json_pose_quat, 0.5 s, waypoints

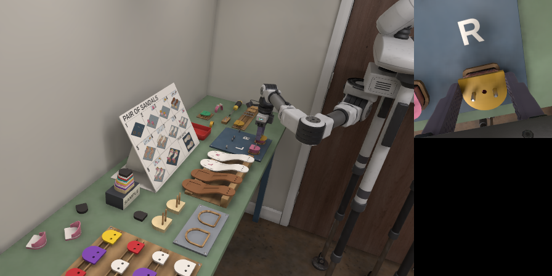R 609 43 43, 0 0 -100, -1 -100 0, 54. Base. Camera 373 1486 761, 29 -83 -47, -92 -38 11
{"arm": {"position": [0.609, 0.043, 0.043], "rotation": [0.002, -1.000, 0.005, 0.000], "gripper": 0.054}, "base": [0.000, 0.000, 0.000]}

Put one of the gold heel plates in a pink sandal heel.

{"arm": {"rotation": [0.001, -1.000, 0.005, 0.000], "gripper": 0.065}}
